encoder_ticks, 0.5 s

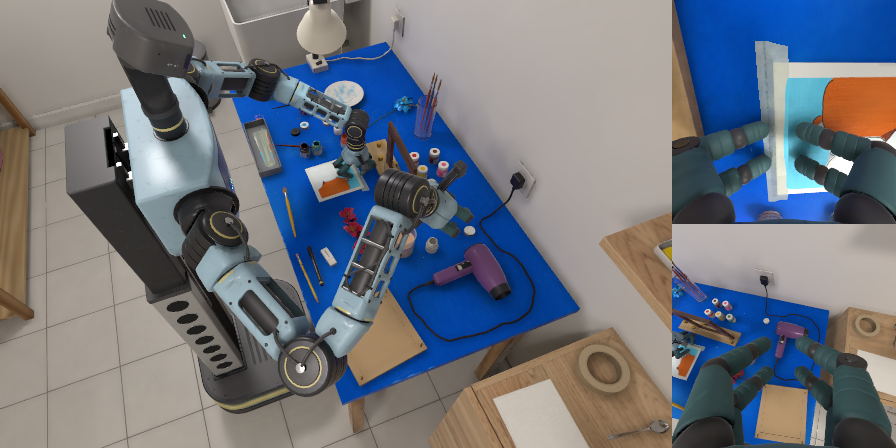R joints 52 70 -25 118 76 -85 113, 520 -300 441, 62 17 -77, 26 -96 -1, 24, tips 19 -20 131, 19 20 131, -19 20 131, -19 -20 131. L joints 56 30 -85 61 71 -67 33, 507 215 -4, -6 0 -100, -100 0 6, 22, tips 19 18 109, 19 -21 110, -19 -20 110, -19 18 109. Torso joints 758. Base. Camera 161 -730 1185, 15 54 -83, 94 -34 -5
2642,2845,1769,3396,2916,1084,3335,24,19,-20,131,19,20,131,-19,20,131,-19,-20,131,2681,2386,1076,2737,2860,1281,2428,22,19,18,109,19,-21,110,-19,-20,110,-19,18,109,758,0,0,2048

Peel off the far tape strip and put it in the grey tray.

2647,2839,1765,3394,2912,1080,3336,24,19,-20,131,19,20,131,-19,19,131,-19,-20,131,2679,2362,1085,2671,2868,1296,2384,13,19,18,110,19,-11,108,-19,-12,109,-19,19,109,757,0,0,2048
